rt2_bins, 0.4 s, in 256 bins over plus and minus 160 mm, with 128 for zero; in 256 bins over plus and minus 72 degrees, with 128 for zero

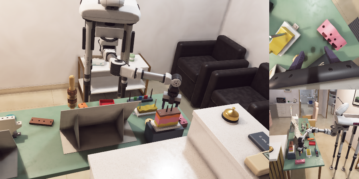R 710 394 93, 0 0 -100, 28 96 0, 68. Base. Camera 1952 -63 1061, -82 14 -55, 9 99 12

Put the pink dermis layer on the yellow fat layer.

0 133 181 125 127 128 173 98 128 128 128
